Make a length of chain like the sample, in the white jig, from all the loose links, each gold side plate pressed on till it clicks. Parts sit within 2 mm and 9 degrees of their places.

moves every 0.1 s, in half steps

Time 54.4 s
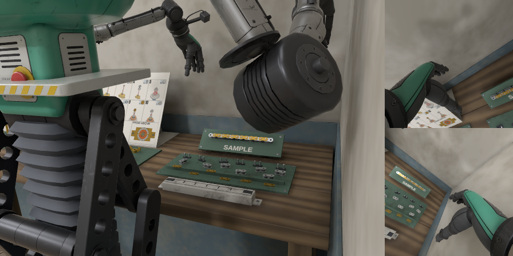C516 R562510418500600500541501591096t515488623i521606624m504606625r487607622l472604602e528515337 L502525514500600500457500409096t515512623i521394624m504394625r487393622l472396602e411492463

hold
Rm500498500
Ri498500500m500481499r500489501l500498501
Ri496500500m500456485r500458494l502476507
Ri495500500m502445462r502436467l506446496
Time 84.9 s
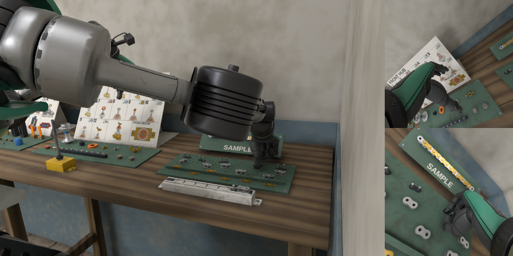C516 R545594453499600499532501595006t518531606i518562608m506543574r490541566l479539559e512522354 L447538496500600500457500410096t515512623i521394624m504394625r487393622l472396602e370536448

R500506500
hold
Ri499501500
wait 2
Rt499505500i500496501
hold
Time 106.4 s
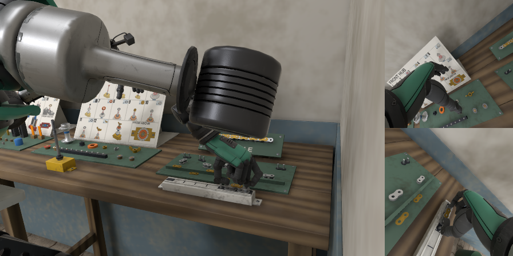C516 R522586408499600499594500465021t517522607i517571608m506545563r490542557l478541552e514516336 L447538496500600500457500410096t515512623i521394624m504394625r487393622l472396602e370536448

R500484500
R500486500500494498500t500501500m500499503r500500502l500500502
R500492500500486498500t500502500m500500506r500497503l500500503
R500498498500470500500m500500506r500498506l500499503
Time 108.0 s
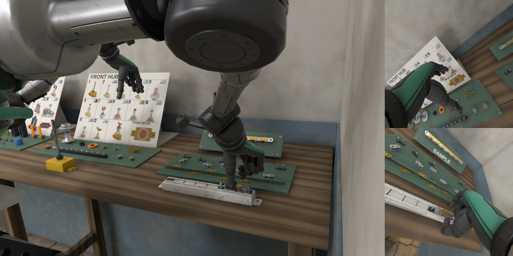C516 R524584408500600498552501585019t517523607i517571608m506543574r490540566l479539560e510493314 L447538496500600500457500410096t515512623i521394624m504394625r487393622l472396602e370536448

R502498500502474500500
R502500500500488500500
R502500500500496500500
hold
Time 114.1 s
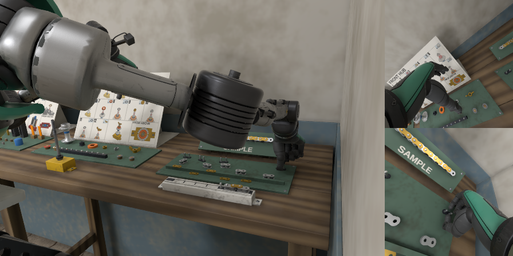C516 R560593445500600499543501590006t517532607i518563608m507543574r490540566l478539559e511524352 L447538496500600500457500410096t515512623i521394624m504394625r487393622l472396602e370536448

R498512500
R498506500
hold
hold
Rt500504500i500496500
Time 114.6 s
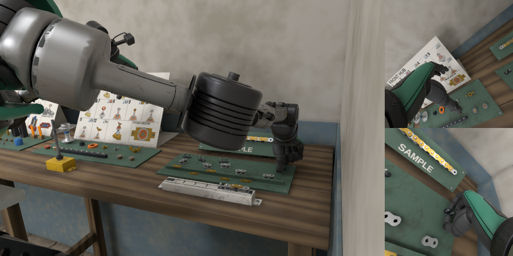C516 R560594446500600499543501590006t518532607i518563608m507543574r490540566l478539559e511525352 L447538496500600500457500410096t515512623i521394624m504394625r487393622l472396602e370536448

hold
Ri500496500
Ri500496500
Rt500498499i500499499
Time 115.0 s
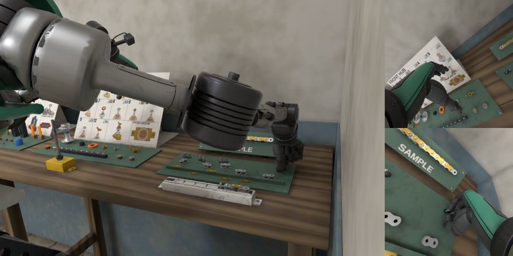C516 R560594446500600499543501590001t517535607i518559608m507543574r490540566l478539559e511525352 L447538496500600500457500410096t515512623i521394624m504394625r487393622l472396602e370536448

Rt501501498i501497498m500501499r500501499l501500499
Rt501504497i501495497m500500497r500500497l501501497
Rt501506497i501494497
R500492500m500500497r500500497
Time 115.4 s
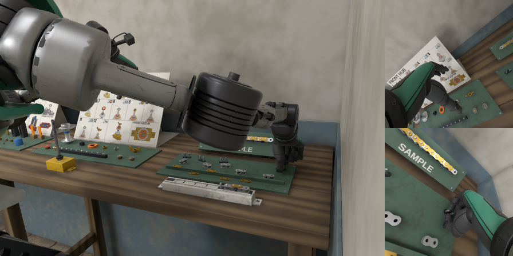C516 R560594445499600499543501590002t518534606i518558607m507543571r490540563l479540557e511525352 L447538496500600500457500410096t515512623i521394624m504394625r487393622l472396602e370536448

R500478500t500507497i501493498m500500497r500500497l501500498e506484497
R496462498m500500497l501500498
R487456492m500500497r500500497l500500498
R474458483i501493496m500500497r500501497l500500498
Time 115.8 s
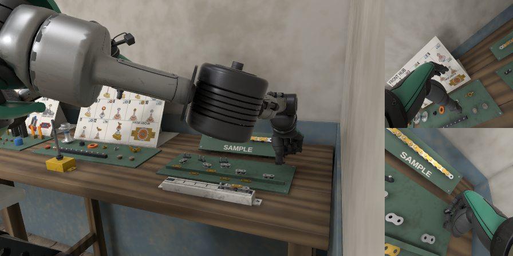C516 R558587445500600499543501590002t518534607i518558608m507543568r490540560l479540554e512521350 L447538496500600500457500410096t515512623i521394624m504394625r487393622l472396602e370536448

R455464473
R436474463m500500497r500501497l500501498
R423486455
R417494450500498500500
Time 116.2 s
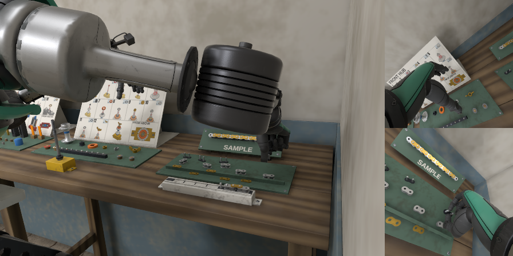C516 R545583437500600499543501590002t518534607i518558608m507543564r490541557l478541552e514515337 L447538496500600500457500410096t515512623i521394624m504394625r487393622l472396602e370536448

R413500448m500501498r500501499l500501499
R413500450498498502500
R413500450
R415500450500498502500m500501500r500501499l500500499
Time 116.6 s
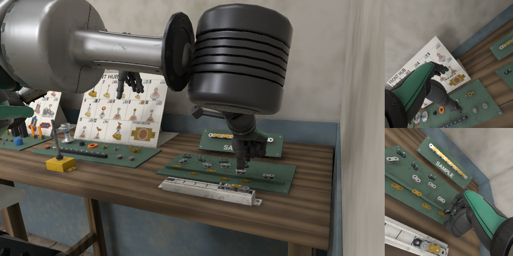C516 R528583426500600499542501591002t518534607i518558608m507544563r490542556l478542551e513507326 L447538496500600500457500410096t515512623i521394624m504394625r487393622l472396602e370536448

R413502448500498502500
R419502451
R427504455498498502500
R442504465
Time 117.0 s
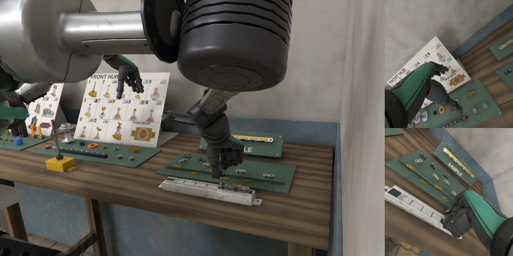C516 R512583417500600499541501591003t518534607i518558608m507545563r490542556l478542551e512499319 L447538496500600500457500410096t515512623i521394624m504394625r487393622l472396602e370536448

R460504477
R479504488
R491502495
hold
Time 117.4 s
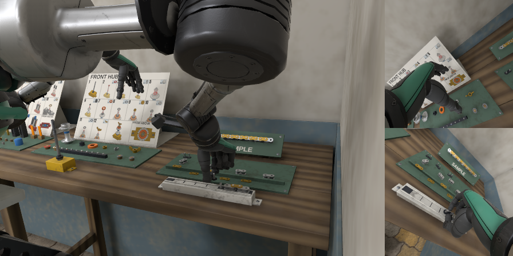C516 R508584414500600498541502591003t517534607i518558608m507545563r490542556l478542551e511497317 L447538496500600500457500410096t515512623i521394624m504394625r487393622l472396602e370536448

R500500500
hold
hold
R502510504502500500500
R503522508
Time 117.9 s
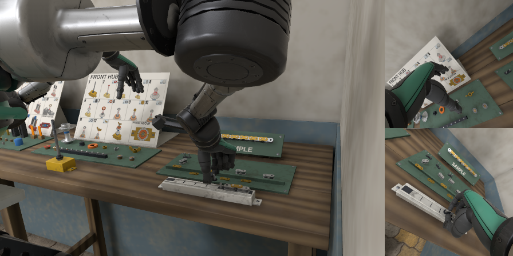C516 R509585415499600499541501591003t517534607i518558608m507545563r490542556l478542551e511497317 L447538496500600500457500410096t515512623i521394624m504394625r487393622l472396602e370536448

R503526506
R502520502
R500514500
R498508500
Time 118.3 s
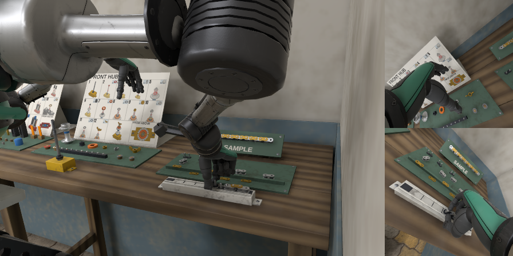C516 R509589416499600499541501591003t517534607i518558608m507545563r490542556l478542551e512500319 L447538496500600500457500410096t515512623i521394624m504394625r487393622l472396602e370536448

R500504500
hold
hold
Rt500504498i500497498
Rt500501500i500500501
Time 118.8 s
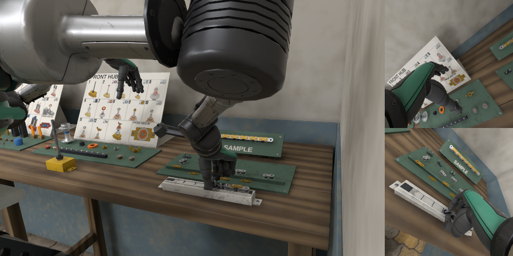C516 R509589416499600499541501591003t517534607i518558608m507545563r490542556l478542551e512501319 L447538496500600500457500410096t515512623i521394624m504394625r487393622l472396602e370536448

Rt500499500i500501500
Rt500498500i500502500
Rt500497500i500503500
Rt500496500i499504500
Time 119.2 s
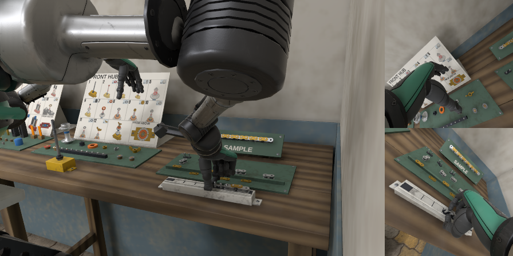C516 R509589416499600499541501591005t517533606i518559607m507545563r490542556l478542551e512501319 L447538496500600500457500410096t515512623i521394624m504394625r487393622l472396602e370536448

hold
Rt500497501i499503501
R500490500
R500476500
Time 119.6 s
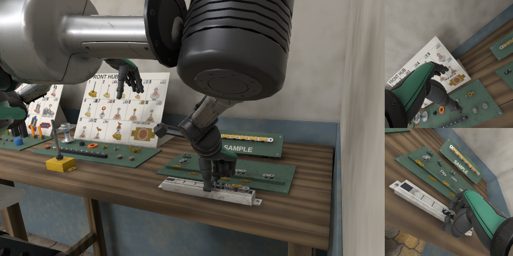C516 R509589416499600499541501591010t517529607i518563608m507545563r490542556l478542551e512500319 L447538496500600500457500410096t515512623i521394624m504394625r487393622l472396602e370536448

R504470502t500501500m500499502r500499502l500499501
R507476509m500499506r500499504l501499504
R518486520t500502499r500498507l501499503
R532494534m500500506r500499506l501499505
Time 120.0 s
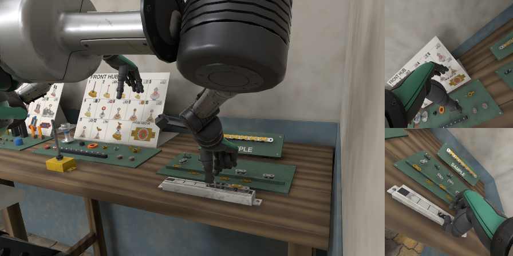C516 R511584417499600499541501591009t517530607i518563608m507544568r490541560l478540554e512499319 L447538496500600500457500410096t515512623i521394624m504394625r487393622l472396602e370536448

R545498545m500500505
R554500554m499499505r500500503l500500503
R558500557l500500502
R558502559r500500502l500500502
